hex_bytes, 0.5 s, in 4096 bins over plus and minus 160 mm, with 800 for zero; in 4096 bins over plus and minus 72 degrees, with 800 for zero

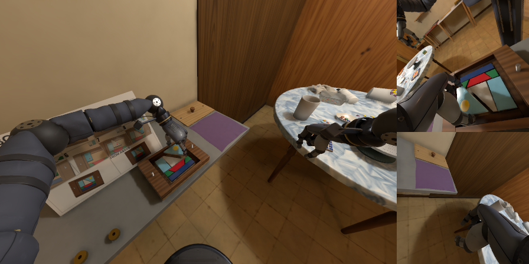R 356 349 285, 0 100 0, -1 0 100, 15, tips 15 26 124, 15 68 125, 7 44 74, -10 40 66, -21 39 59. L -95 467 386, 0 100 0, -85 0 53, 50, tips 15 -2 125, 15 -89 125, 6 -45 63, -10 -42 56, -22 -42 51. Base. Camera 522, 0 68 73, 100 0 0

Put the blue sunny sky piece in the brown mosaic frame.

800800800800800800D7C80080080080080080080080080080080080080080080080C805862800800800A34800800800800800800800800800800800800800800800800800800
